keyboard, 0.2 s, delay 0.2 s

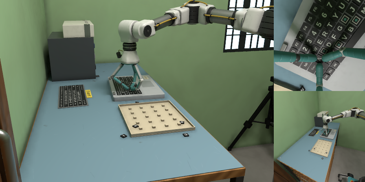R -32 407 1142, 0 100 -1, 98 0 19, 12, tips 0 -12 167, 11 7 168, -11 6 167. Base. Camera 415, 0 33 95, 100 0 0

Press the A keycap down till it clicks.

> f5 x12 thumb 0 3 0 index -3 -1 0 middle 2 0 0
